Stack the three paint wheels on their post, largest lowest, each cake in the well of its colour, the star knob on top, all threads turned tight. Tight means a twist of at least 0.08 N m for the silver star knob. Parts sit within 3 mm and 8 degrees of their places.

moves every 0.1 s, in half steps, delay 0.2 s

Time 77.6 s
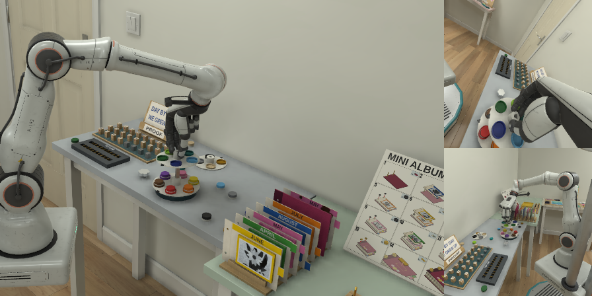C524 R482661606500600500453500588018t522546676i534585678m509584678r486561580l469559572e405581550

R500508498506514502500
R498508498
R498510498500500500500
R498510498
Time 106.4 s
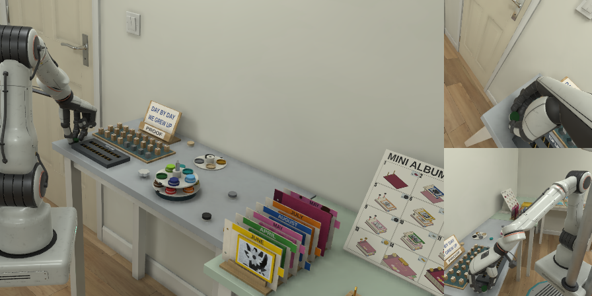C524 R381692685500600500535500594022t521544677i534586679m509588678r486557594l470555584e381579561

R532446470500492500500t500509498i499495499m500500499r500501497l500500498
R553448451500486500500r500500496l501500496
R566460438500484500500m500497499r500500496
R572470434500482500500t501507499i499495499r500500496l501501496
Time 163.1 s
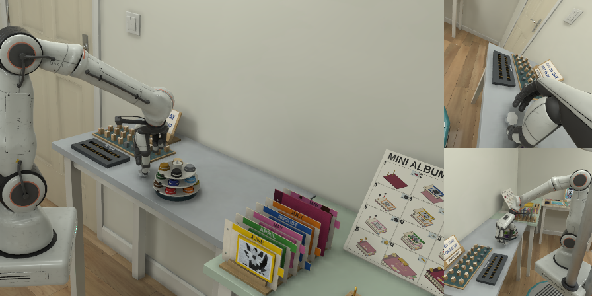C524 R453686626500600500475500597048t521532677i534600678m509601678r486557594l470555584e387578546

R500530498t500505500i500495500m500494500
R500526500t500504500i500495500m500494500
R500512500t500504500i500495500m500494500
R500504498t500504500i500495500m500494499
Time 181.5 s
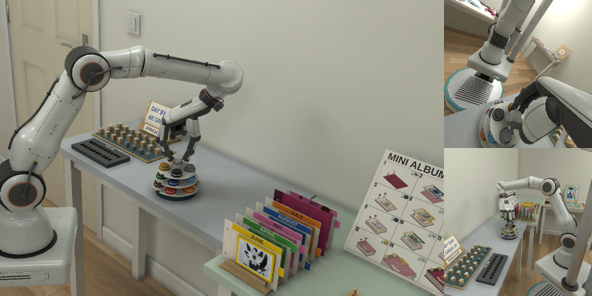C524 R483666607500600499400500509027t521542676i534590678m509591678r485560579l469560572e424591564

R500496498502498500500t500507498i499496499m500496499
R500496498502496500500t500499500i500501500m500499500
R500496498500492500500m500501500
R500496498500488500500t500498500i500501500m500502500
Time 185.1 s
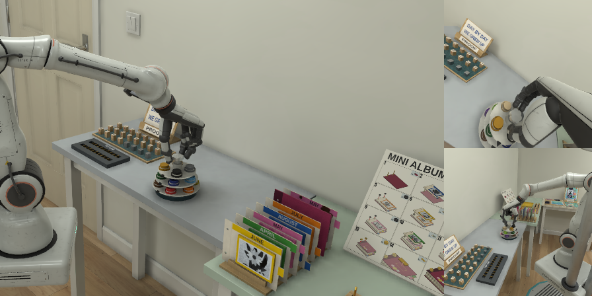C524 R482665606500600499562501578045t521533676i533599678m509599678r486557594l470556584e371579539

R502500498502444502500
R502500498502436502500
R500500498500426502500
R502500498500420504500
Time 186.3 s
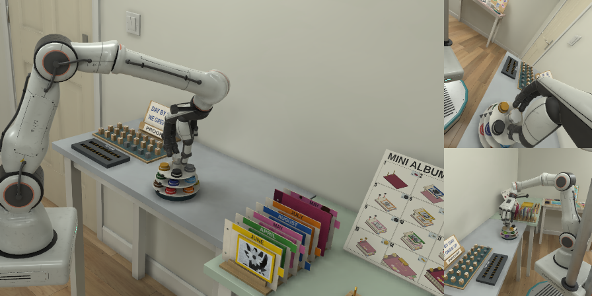C524 R483665606501600500443500582045t521533676i533599678m509599678r486557594l470556584e408582551

R498500500500504500500t500504500i500494499m500496500
R498498500500506500500i500495500
R496498498500508500500t500504500m500496500
R496498498500518500500t500504500i500496500m500496500
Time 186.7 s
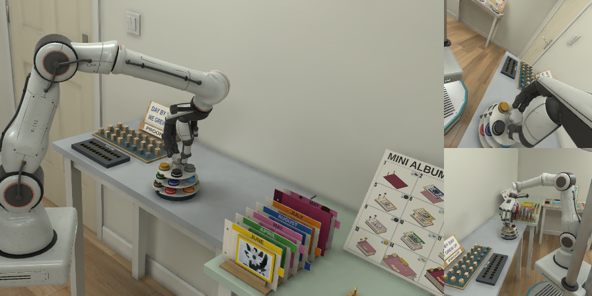C524 R483666606500600500445500583040t521535676i533595678m509597678r486557594l470556584e409582552

R498498498500532500500i500495500m500496500
R498498498500554500500t500504500i500495500m500496500
R498500496500572498500t500504500i500501500m500496500
R496498496502578496500t500501500i500498500m500499500
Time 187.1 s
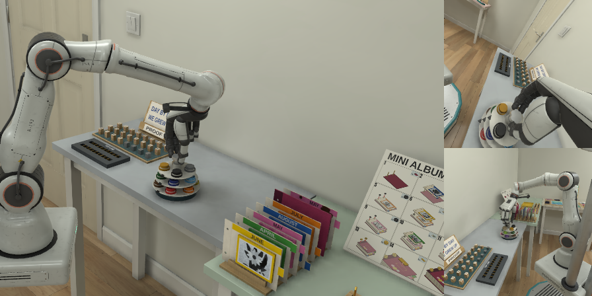C524 R482666606499600499461500592031t521540676i534591678m509592678r486557594l470556584e405581550

R496498498502580496500t501507498i499495498m500497498r500501497l500500498
R496498498502576498500t501513496i499491497m500494497r500500496l501500496
R498498498500566498500t502515496m500492497r500500496l501501496
R498498498500558496500i499492498r500500496l501501496
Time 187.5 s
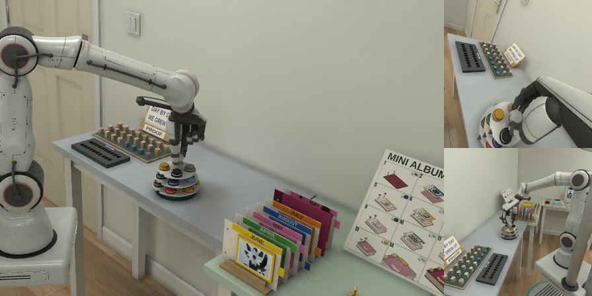C524 R482666607499600500519501598029t521541676i534590678m509592678r486557592l470556583e388578545

R496498498500556496500r500500496l501501496
R496498498500552496500r500501496
R498498498500544498500i498491498r500501496l500501497
R498498498500542498500
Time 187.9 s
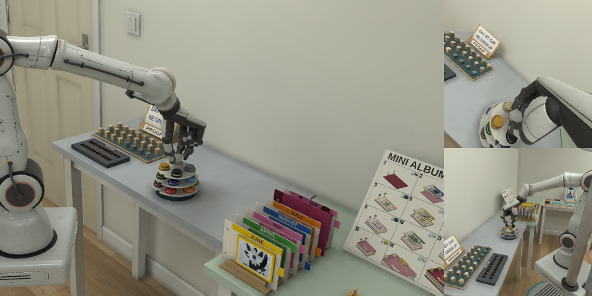C524 R482666607499600500560501580027t521542676i534590678m509592678r486557587l470557578e374578540

R498498498498542498500r500501496l500501497
R498498498498542498500
R498498498498542498500r500501497l500501497
R498498500498542498500r499502498
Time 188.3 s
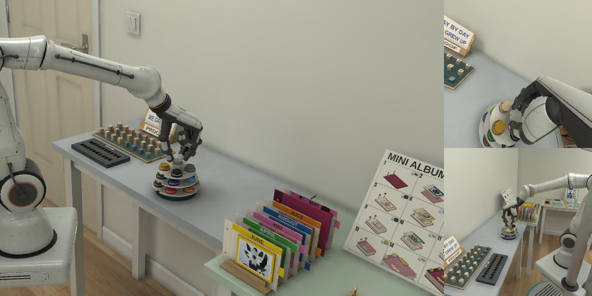C524 R482666607499600500583501556027t522543676i534590678m509592678r486558582l470558574e369579537

R498498500500542500500
R498498498500542500500
R498498498498544500500r500502499
R498498500496554500500
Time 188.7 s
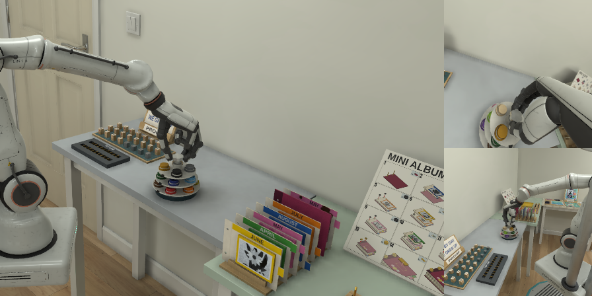C524 R482666607500600501596500527027t522543676i534590678m509592678r486560580l469559572e369579534

R498498500498566500500
R500498500498574500500
R500498500498584500500
R500498500496594500500
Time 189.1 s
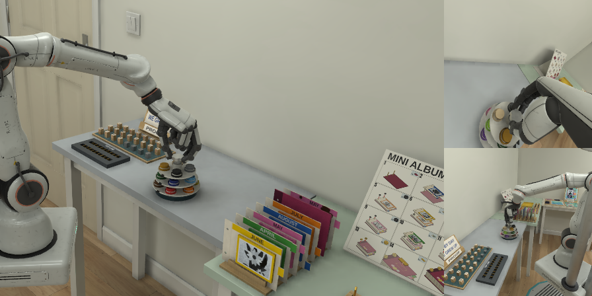C524 R482666607500600501598500482027t522543676i534591678m509592678r486561579l469559572e375578536

R500498500496600500500
R500498500498604502500
R502498500498606502500
R502498500498604502500
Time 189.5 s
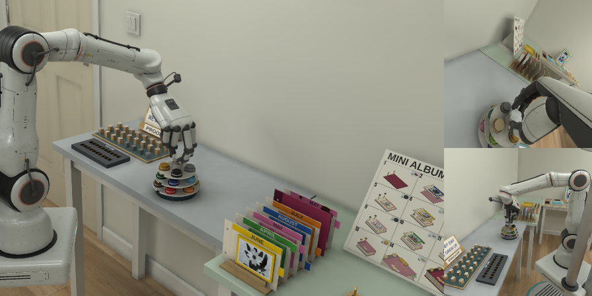C524 R482666607501600501562500422027t522542676i534590678m509591678r486561579l469559572e389578550

R500498498500602502500
R500498498500604502500
R500498498500604502500
R502498498500606502500t499513496
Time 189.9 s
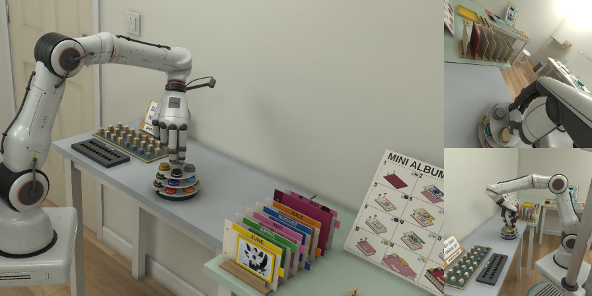C524 R482666607502600500488500401027t522542676i534590678m509591678r486561579l469559572e406584567

R500498496502604502500
R500498496502602502500
R500498496502594502500
R498498498502582500500
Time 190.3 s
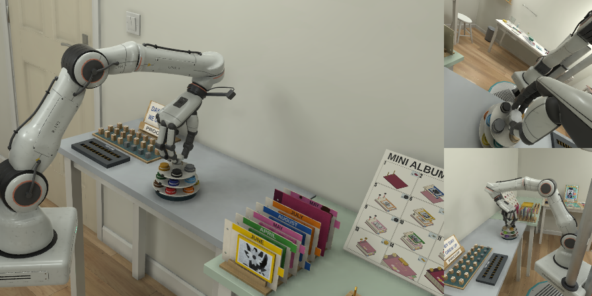C524 R483666607501600499420500440027t521542676i534590678m509591678r486561579l469559572e421591572

R498498498504566500500
R498498498504548500500
R498496498502528500500
hold
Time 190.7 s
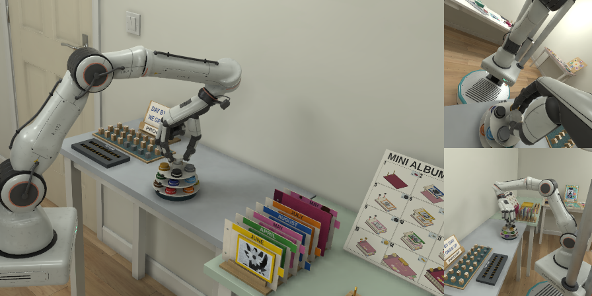C524 R483666607500600499400500493027t521542676i534590678m509591677r486561579l469559572e425592567

Rt501512498i499492498
Rt501509498i499494498m500495498
hold
R500498498502498498500t500504499i500498499m500498499
R500498498502496500500t499500500i500501500m500501500
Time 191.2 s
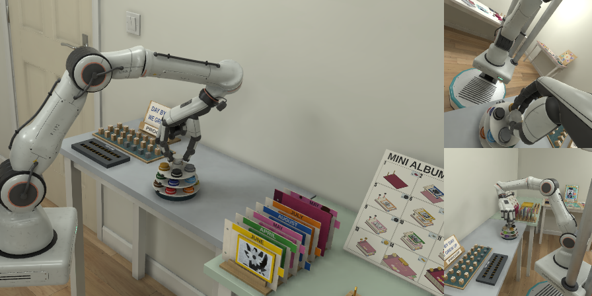C524 R483666607500600499400500501028t521542676i534590678m509591678r486561579l469559572e425591565

R498496498500492500500t499499500m500501500
R498496500500486500500t500498500i499501500m500501500
R498498500500472500500t500498500i500502500m500502500
R500498498500456500500t500496500i500505500m500504500r500500501l500500501
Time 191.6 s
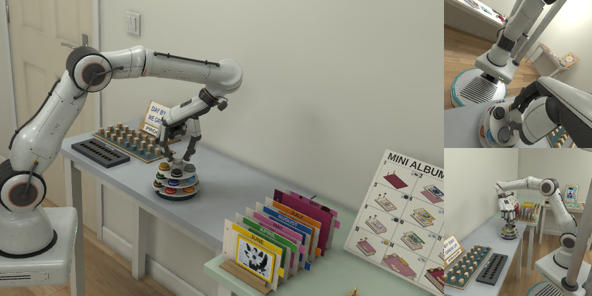C524 R483666607500600500400500496031t521540676i534592678m509593678r486561579l469559572e425591565

R500498498498438500500t500495500i500508500m500506500r500499502l500499502
R498500500498424500500t500495500i500506500r500497509l501497507
R496500502498416500500r500498506l501498505
R496498500498404500500r500496506l501498507
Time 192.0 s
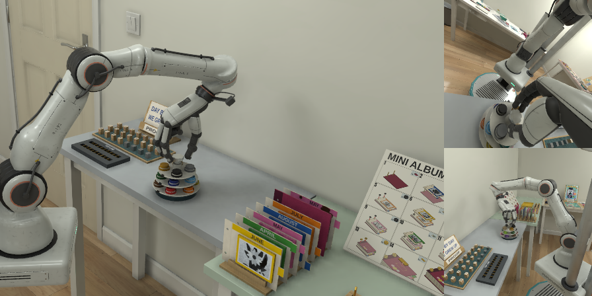C524 R483666607500600501409500459042t521536676i534599678m509598678r486560581l469558574e424592569

R496498498498394500500r500498505l501499505
R498498498498392498500i500499500r500498504l501499505
R498498500498390498500r500500503
R496496500500392500500r500501502
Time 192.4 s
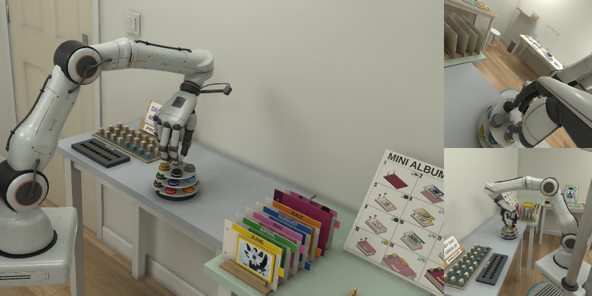C524 R483666607500600501461500408045t521534676i534600678m509599678r486556590l470555582e416589572

R496496498500392500500r500501502
R496496498500390498500
R496496498500392498500
R496496498502394498500
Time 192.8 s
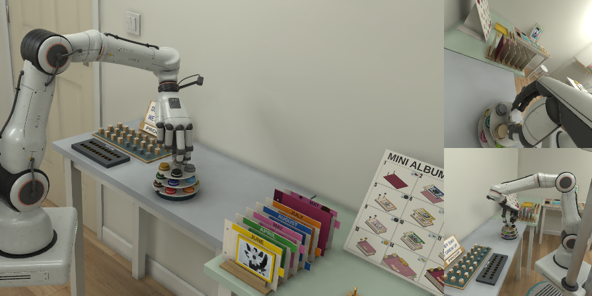C524 R482666607499600500542500409045t521534676i534599678m509600678r486557593l470555584e400581562

R494498498502398498500
R496498496504408498500
R498498496504418498500
R498496496504428498500
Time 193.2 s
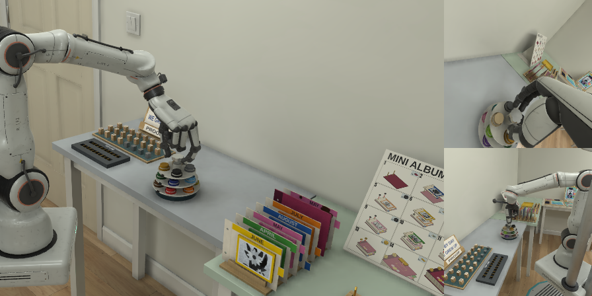C524 R482666607499600498594501466045t521534676i534599678m509600678r486557593l470555584e383578543

R498496496504442498500
R500496496502452498500
R500498496502454498500
R500498496504456500500
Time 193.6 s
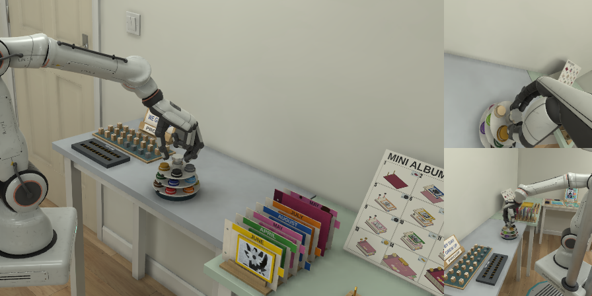C524 R481666607499600499599501516045t521534676i534599678m509600678r486557593l470555584e372579535

R500498496504456500500
R502498498502458500500
R502498498502458500500
R502500496502460500500
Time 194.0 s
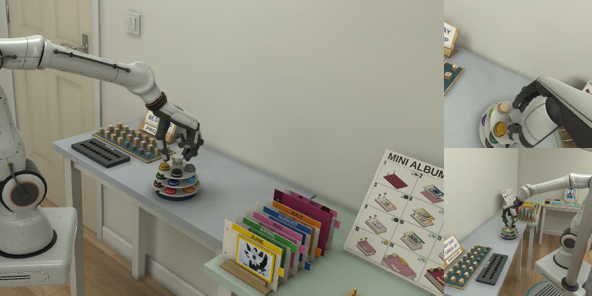C524 R481666607500600499588501548045t521534676i534599678m509600678r486557593l470555584e368579535

R500500496502458500500
R500498498502456502500
R502498498502452502500
R502500498502450502500
